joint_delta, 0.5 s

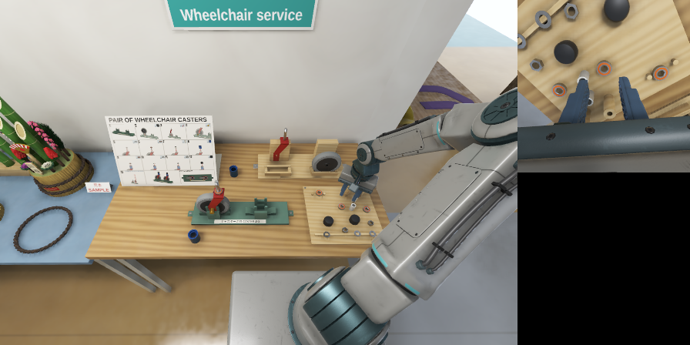R joints 56 43 39 119 -47 35 46, 454 -181 107, 0 1 -100, 49 87 0, 35. Torso joints 602. Base. Head 0 51. Camera 0 150 799, 63 0 -78, 0 -100 0

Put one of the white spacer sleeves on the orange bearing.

R512557460454465484470500 B500500500
